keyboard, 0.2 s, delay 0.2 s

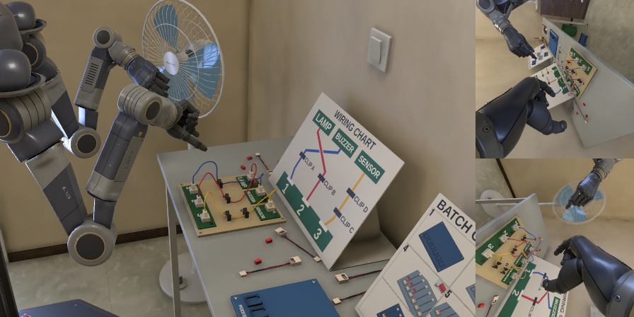R -90 572 1133, 70 69 21, -29 0 96, 40, tips 15 9 125, 15 84 126, 7 43 74, -10 40 66, -21 39 59. L -200 588 1423, 70 69 21, -29 0 96, 40, tips 15 -9 125, 15 -84 125, 7 -44 74, -10 -40 66, -22 -39 59. Base. Camera 814, 0 48 88, 100 -1 0

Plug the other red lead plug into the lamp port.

R> a3 r2 s6 L> a2 r1 s1
